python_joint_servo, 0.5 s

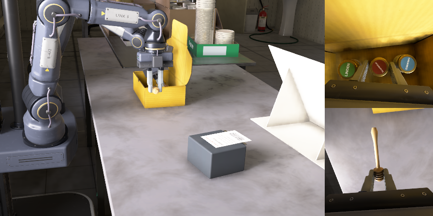R joints -17 10 -16 89 -22 82 -86, 427 -301 124, 0 -8 -100, 100 -1 0, 21. L joints -50 40 -22 88 -16 42 29, 527 -40 33, 40 -8 -91, -21 -98 0, 49. Torso joints 327. Base. Camera 116 -1559 532, 24 91 -35, 97 -25 2
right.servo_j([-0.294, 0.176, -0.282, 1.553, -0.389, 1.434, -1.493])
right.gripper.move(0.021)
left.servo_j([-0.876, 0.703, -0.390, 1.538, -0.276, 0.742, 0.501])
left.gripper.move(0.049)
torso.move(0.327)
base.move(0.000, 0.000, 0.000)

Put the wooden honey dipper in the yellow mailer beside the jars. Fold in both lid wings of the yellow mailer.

right.servo_j([-0.376, 0.230, -0.229, 1.548, -0.381, 1.445, -1.351])
right.gripper.move(0.010)
left.servo_j([-0.891, 0.624, -0.374, 1.420, -0.270, 0.934, 0.453])
left.gripper.move(0.036)
